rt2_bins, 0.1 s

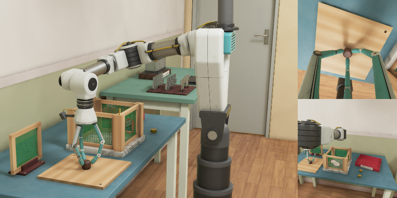R 460 78 802, 0 0 -100, -29 -96 0, 31, tips 0 -21 199, 19 12 199, -19 12 199. Base. Camera -210 1549 1407, 28 -93 -22, -96 -29 2

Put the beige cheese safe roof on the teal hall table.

0 128 127 142 128 128 118 213 128 128 128 128 128 128 128 128 128 128 128 128
